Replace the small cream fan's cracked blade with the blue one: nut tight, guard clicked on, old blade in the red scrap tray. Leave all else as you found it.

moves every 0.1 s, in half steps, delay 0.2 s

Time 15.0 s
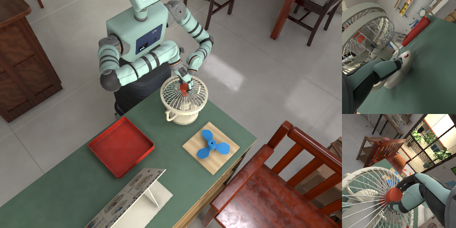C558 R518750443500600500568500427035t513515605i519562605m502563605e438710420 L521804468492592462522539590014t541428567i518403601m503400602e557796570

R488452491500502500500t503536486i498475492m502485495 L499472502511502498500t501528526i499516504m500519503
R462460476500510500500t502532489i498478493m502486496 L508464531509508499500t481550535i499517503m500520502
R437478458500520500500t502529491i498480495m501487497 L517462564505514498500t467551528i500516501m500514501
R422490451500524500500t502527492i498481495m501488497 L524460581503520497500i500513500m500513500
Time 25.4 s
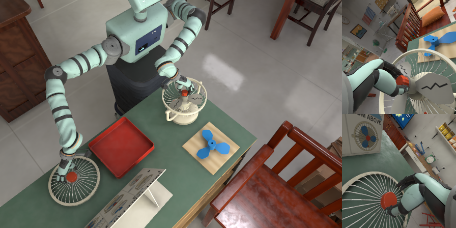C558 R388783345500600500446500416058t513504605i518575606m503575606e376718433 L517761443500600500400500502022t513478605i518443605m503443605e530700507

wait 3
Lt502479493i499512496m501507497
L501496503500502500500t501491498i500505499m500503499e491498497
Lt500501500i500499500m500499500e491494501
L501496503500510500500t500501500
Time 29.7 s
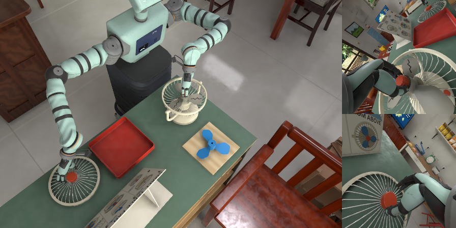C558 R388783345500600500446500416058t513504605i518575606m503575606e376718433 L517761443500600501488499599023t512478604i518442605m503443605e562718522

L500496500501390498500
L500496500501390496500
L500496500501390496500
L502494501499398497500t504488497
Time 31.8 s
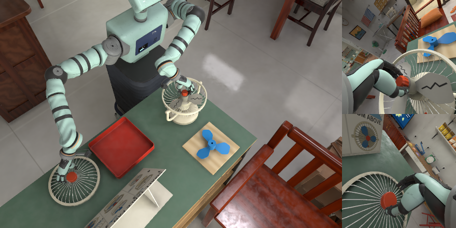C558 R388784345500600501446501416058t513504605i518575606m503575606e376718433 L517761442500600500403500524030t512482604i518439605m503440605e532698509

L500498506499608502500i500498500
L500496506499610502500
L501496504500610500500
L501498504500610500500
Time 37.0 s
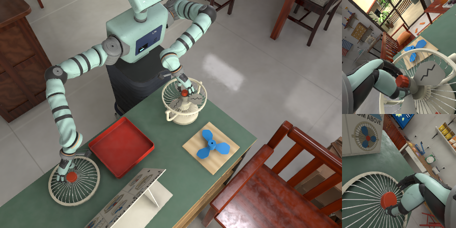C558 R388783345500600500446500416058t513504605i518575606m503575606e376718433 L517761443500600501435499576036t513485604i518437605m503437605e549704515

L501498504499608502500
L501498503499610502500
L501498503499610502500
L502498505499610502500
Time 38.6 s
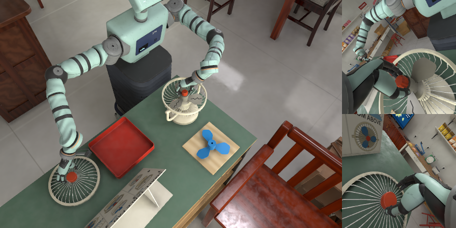C558 R388783345500600500446500416058t513504605i518575606m503575606e376718433 L517761444499600500598501518036t513485604i518437605m503436605e557736514

L501496504i500504500m500505500
L501496504500498500500t500495500i500504500m500505500
Lt500496500i500505500m500500499
L501498503500490500500t500500499i499500500m500501499
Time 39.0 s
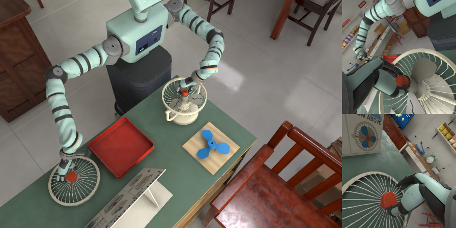C558 R388783345500600500446500416058t513504605i518575606m503575606e376718433 L517761444500600500598500519026t513479605i518441605m503441606e557736514

L499498502500450500500t500496499i499502499m500503499
L499498504500410500500t501491498i499505499m500505499
L501496504498394499500t501489497i500508498m500505499e544486548
L499496504498392499500t501489497
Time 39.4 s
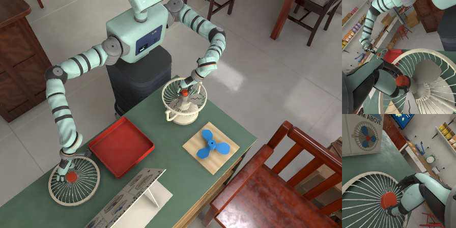C558 R388783345500600501446500416058t513504605i518575606m503575606e376718433 L517761444501600501585499553025t513479604i518441605m503441605e563735519

L499496502497392501500
L499496502497392501500t501490498
L499496502498390499500
L499496502498390499500
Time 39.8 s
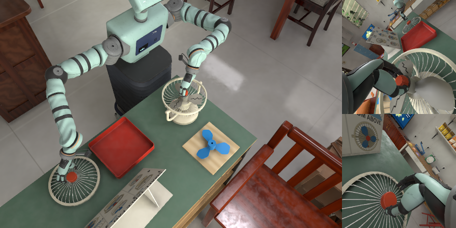C558 R388783345500600500446500416058t513504605i518575606m503575606e376718433 L517761443500600501519499598024t513478604i518442605m503441605e567724525

L499496502498390499500
L502496501500390500500
L502496501501392498500
L501496503501392496500
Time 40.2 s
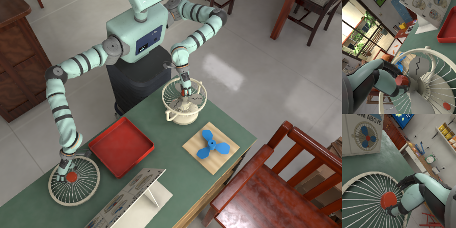C558 R388783345500600500446500416058t513504605i518575606m503575606e376718433 L517761443499600501440499580024t513478604i518442605m503442605e553706518

L501496503499390497500
L501496503499398497500
L501494503499438497500
hold
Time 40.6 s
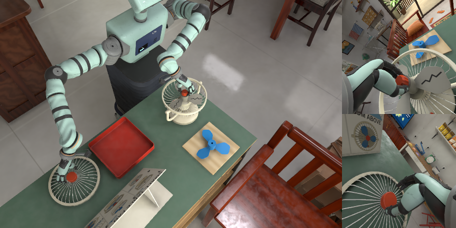C558 R388784345500600500446500416058t513504605i518575606m503575606e376718433 L517761443500600500400500505024t513478604i518442605m503442605e529696509

hold
L501496504500500500500
hold
hold
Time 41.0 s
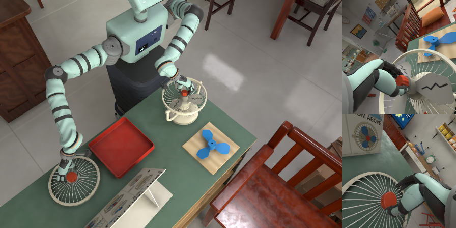C558 R388783345500600500446500416058t513504605i518575606m503575606e376718433 L517761443500600500400500502024t513478604i518443605m503442605e526696508

Lt501491498i499504499m500503499
L501496504500502500500t500497500i500501500m500501500
Lt500501500i500499500m500499500
L501498504500510500500t500501500i500499500m500499500
L501498504500548500500t500502500i500498500m500498500e551512512
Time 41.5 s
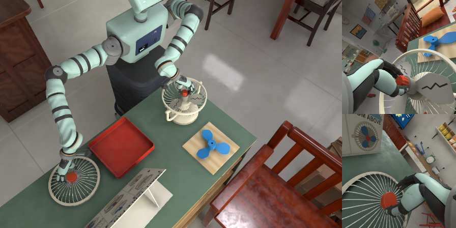C558 R388783345500600500446500416058t513504605i518575606m503575606e376718433 L517761443500600500400500503025t513480605i518442605m503441606e526696508

L501498504500588500500t500502500i500498500m500497500
L500498506499606502500t500505500i500496500m500496500
L500498506499610502500
L501496504499610502500
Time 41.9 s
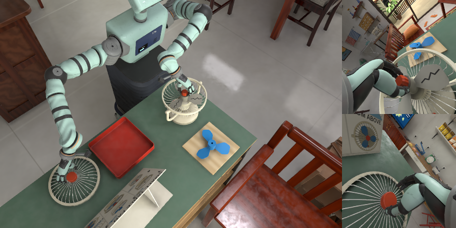C558 R388783345500600500446500416058t513504605i518575606m503575606e376718433 L517761443500600501417499556031t513482605i518439605m503438606e544700514

L499496504499608502500
L499498504499608502500i499500500
L501500504499610502500
L502498505499610502500
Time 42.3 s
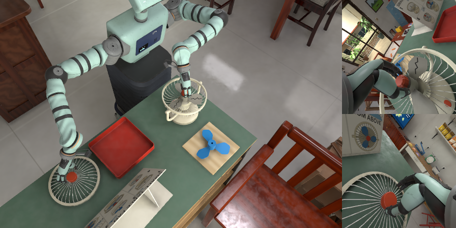C558 R388783345500600500446500416058t513504605i518575606m503575606e376718433 L517761443500600501486499599036t513485605i518437605m503437606e563717523

L503498503499610502500
L501498503499608502500
L501498503501610503500
L499498502501610503500
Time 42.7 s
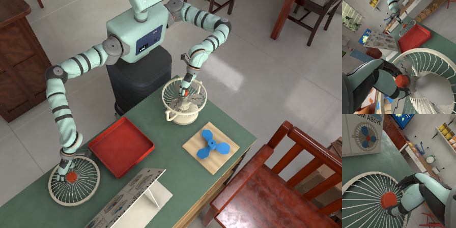C558 R388783345500600500446500416058t513504605i518575606m503575606e376718433 L517761444501600500564499577036t513485605i517437605m503437606e567732524

L499498502499602504500
L499496504499564502500
hold
hold
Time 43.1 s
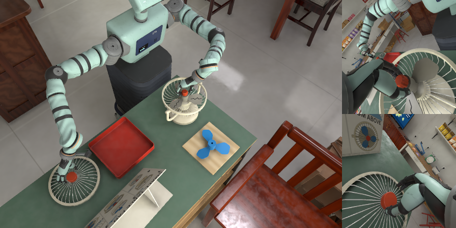C558 R388784345500600501446500416058t513504605i518575606m503575606e376718433 L518761443499600500598501519036t513485605i517437605m503437606e558736514

L501496504500500500500
hold
Lt500496500i500502500m500504500
Lt500494500i500505500m500506500
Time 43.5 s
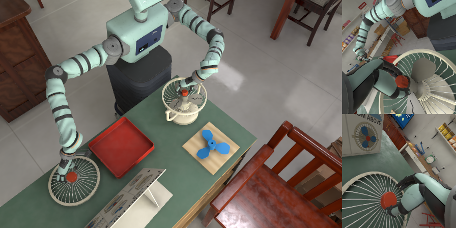C558 R388783345500600500446500416058t513504605i518575606m503575606e376718433 L518761444500600500598501517036t513485605i517437605m503437606e557736514

L497498503500498500500m500506500
L499498504500496500500t500495500i500504500m500506500
Lt500500499i500504500m500506499
L501496504500498500500t500499499i501500500m500502499
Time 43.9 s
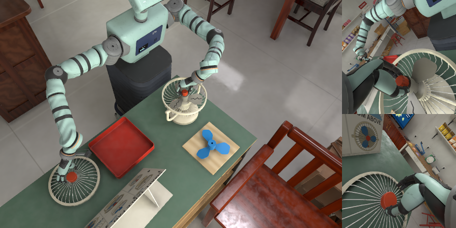C558 R388783345500600500446500416058t513504605i518575606m503575606e376718433 L517761444500600500598500519026t513480605i517441605m503442606e557736514

L499496504500490500500t500494499i500503500m501503499
L501498504500452500500t501489498i500505498m501504498
L501498504501412498500t501486497i500507498m500505498
L499496504498394499500t502487497
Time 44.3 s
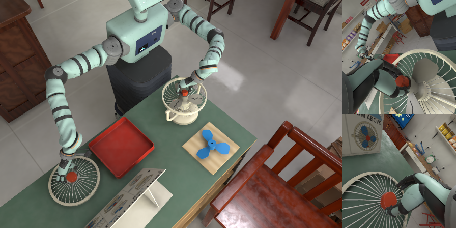C558 R388784345500600501446501416058t513504605i518575606m503575606e376718433 L517761443500600501594500535024t512480604i518443605m504443606e560736517

L499496504497392501500
L497496503499392502500e513448524
L497496503500390500500
L497496503498390499500
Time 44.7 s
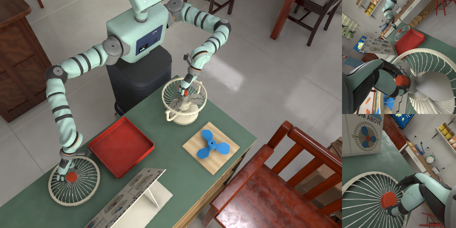C558 R388783345500600500446500416058t513504605i518575606m503575606e376718433 L517761443500600501539499592023t512478604i518442605m503443605e567727525

L497496501498390499500
L497496501498390499500
L497496501499390497500t504489497i499507498
L499496502501390498500
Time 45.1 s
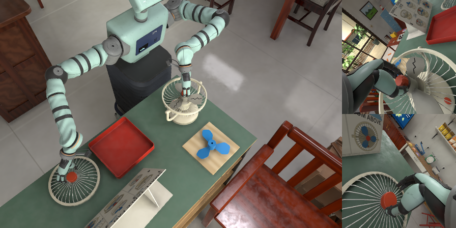C558 R388783345500600500446500416058t513504605i518575606m503575606e376718433 L517761443499600500458499591023t511478604i518442605m503443605e558709520

L500496500501392498500
L500496500499390497500
L499494502499398497500
L499494502499438497500
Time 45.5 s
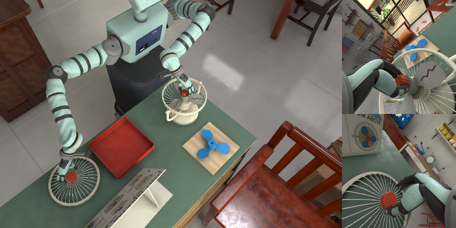C558 R388783345500600500446500416058t513504605i518575606m503575606e376718433 L517761443499600500404499530023t512479604i518443605m503443605e534697511

L499494502501478498500
hold
hold
Lt502492499i500506499m501504499
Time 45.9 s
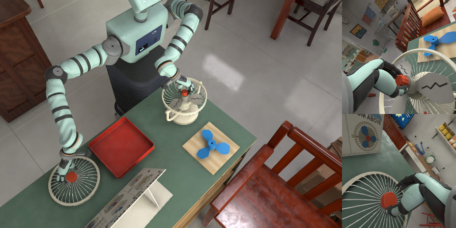C558 R388783345500600500446500416058t513504605i518575606m503575606e376718433 L517761443499600500400499502023t513478604i518442605m503443605e526696508

Lt501497500i500502500m500501500
L499496502500502500500t500501500i500499500m500499500
L499496502500510500500i500499500m500499500
L499496504500548500500t500502500i500498500m500498500
L499498504500588500500t500502500i500498500m500498500
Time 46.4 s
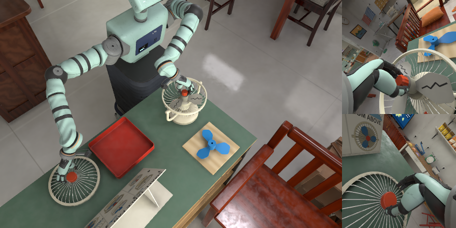C558 R388783345500600500446500416058t513504605i518575606m503575606e376718433 L517761443500600500400500506026t512480604i518441605m503442606e526696508

L501498504499606502500t500504500i500497500m500497500e616540538
L500498506499608502500m500497499
L500498506499608502500i500499500m500497499
L501498504499610502500
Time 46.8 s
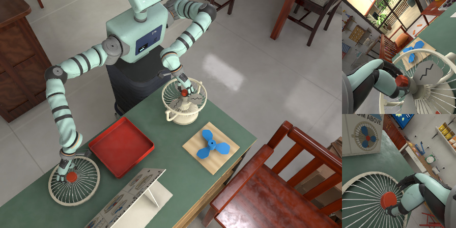C558 R388783345500600500446500416058t513504605i518575606m503575606e376718433 L517761443500600501430499572033t512483604i518437605m503438606e549702516

L501498504499610502500t500501500m501499500
L501500504499608502500i500499500
L502500505499608502500
L502498505501610503500
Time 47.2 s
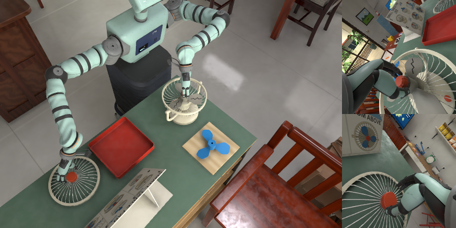C558 R388783345500600500446500416058t513504605i518575606m503575606e376718433 L517761444501600501517499599035t512484604i518437605m503436605e565720525

L501498503501610503500
L499498502501608503500
L501498503501608503500
L499498502501602503500
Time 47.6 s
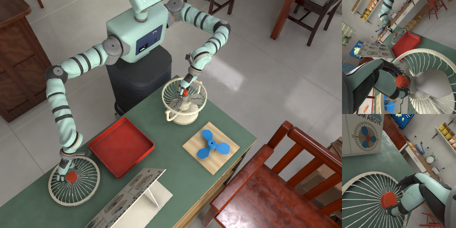C558 R388783345500600500446500416058t513504605i518575606m503575606e376718433 L517761444501600500584499554036t512484604i518436605m504436605e565733521

L497498503499564502500
L498498506500522500500
hold
hold
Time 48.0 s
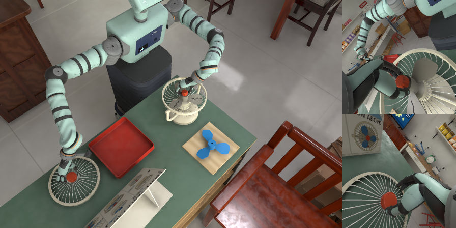C558 R388784345500600501446500416058t513504605i518575606m503575606e376718433 L517761443500600500598500518036t512484604i518436605m504436605e557735514

L499498502500500500500
hold
Lt500496500i500505500m500505500
L501496504500498500500
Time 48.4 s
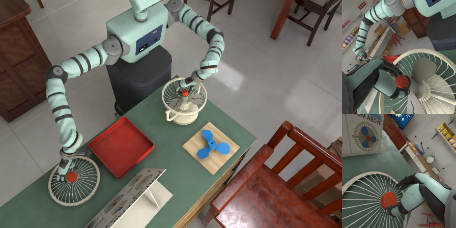C558 R388783345500600500446500416058t513504605i518575606m503575606e376718433 L517761443500600500599500517036t512484604i518436605m504436605e557735513

Lt500496500i500505500m500505500
L501496504500498500500t500496500i500505500m500505500
L499498504500496500500i500505500m500505500
Lt501500500i500501500m500501500
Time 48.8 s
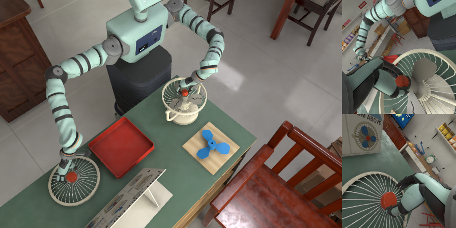C558 R388783345500600500446500416058t513504605i518575606m503575606e376718433 L517761444500600500598500519026t512480604i518442606m504442606e557735514

L501498504500474500500t501495499i499503499m500501499
L501498503500430500500t501489497i499505498m500502498
L501496503500400500500t501488497i499506498m500503498
L499496504500392500500t501488497i500508498m500504499
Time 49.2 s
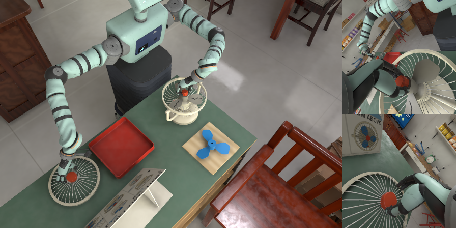C558 R388784345500600501446501416058t513504605i518575606m503575606e376718433 L517761443500600500590499544024t513479604i518443605m504443605e562735518

L499496504498390499500t501490498m500505499
L499496502498392499500
L499496502497392501500e481430495
L499496502497390501500
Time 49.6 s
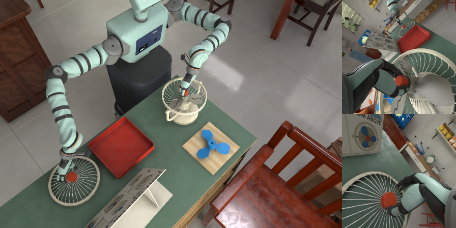C558 R388783345500600500446500416058t513504605i518575606m503575606e376718433 L517761443501600501529499596023t512478604i518443605m503442605e567723525

L499496502498390499500
L499496502501390498500
L499496502501390498500
L501496503499390497500
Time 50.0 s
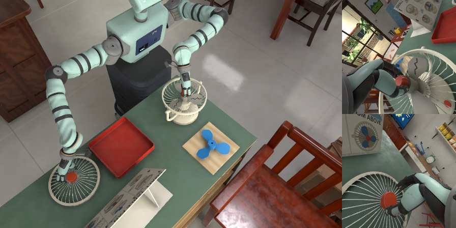C558 R388783345500600500446500416058t513504605i518575606m503575606e376718433 L517761443499600501440499580023t512478604i518443605m503442605e555706519

L501496503499390497500
L501496503501390498500
L501494504501416498500e414500462
L499494504499462497500
